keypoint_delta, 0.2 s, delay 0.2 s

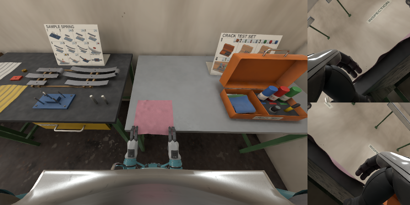R 96 591 206, 1 34 94, 0 -94 34, 56, tips 15 12 124, 21 82 125, 4 83 125. L -102 591 210, 1 34 94, -1 94 -34, 57, tips 15 -11 124, 21 -82 125, 4 -83 126. Base. Head 0 54. Camera 1398, 0 81 58, 100 0 0

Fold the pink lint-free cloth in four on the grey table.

R500496502500496501500504498t501504500i500498500m500499500 L500497501501493502501504498t500496500i500503500m500502499
